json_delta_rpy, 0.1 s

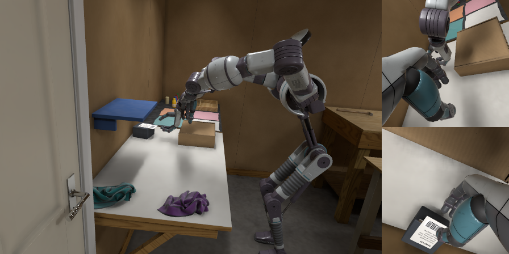R 879 18 952, 91 -19 -37, -36 8 -93, 35, tips 21 30 153, 30 86 154, 6 85 154. L 695 279 1080, 1 -1 -100, -42 91 -1, 49, tips 21 -23 154, 30 -93 154, 6 -92 155. Base. Camera 603 1715 1509, 5 -95 -32, -99 -7 7

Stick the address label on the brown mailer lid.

{"right": {"position": {"x": 1.8, "y": -0.9, "z": -1.9}}}
